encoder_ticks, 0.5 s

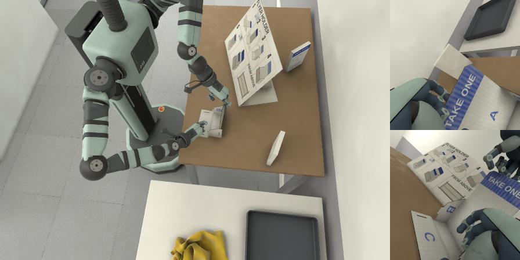R joints 70 70 75 118 7 -10 -105, 397 -128 50, 1 46 -89, 53 75 40, 28, tips 13 12 91, 13 68 91, 5 37 62, -8 34 55. L joints 135 -5 55 111 50 7 15, 465 -40 183, 2 0 -100, -99 14 -2, 28, tips 13 -11 90, 13 -68 91, 5 -36 62, -8 -34 56. Torso joints 779. Base. Camera 636 -551 1110, -21 36 -91, 92 39 -7
2846,2846,2899,3392,2132,1935,848,28,13,12,91,13,68,91,5,37,62,-8,34,55,3581,1992,2677,3311,2615,2132,2218,28,13,-11,90,13,-68,91,5,-36,62,-8,-34,56,779,0,0,2048

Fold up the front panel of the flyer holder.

2868,2691,2878,3511,2226,2404,966,27,13,12,91,13,68,91,5,37,62,-8,34,56,3573,1991,2674,3309,2611,2131,2215,28,13,-12,90,13,-68,91,4,-36,64,-8,-33,56,779,0,0,2048
